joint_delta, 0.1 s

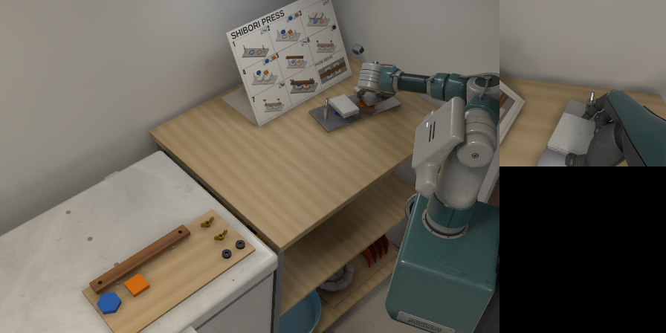R joints 83 101 -99 89 44 -74 141, 330 -747 55, 40 -31 -86, -64 -77 -1, 35, tips 15 12 124, 14 79 125, 6 45 63, -10 43 56, -22 42 50. Torso joints 652. Base. Camera 117 753 1179, 27 -66 -70, -92 -38 0

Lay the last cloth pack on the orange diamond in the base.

R493495490496499512512485t501517498i502483497m500499500r500500500l500500500 B500500500
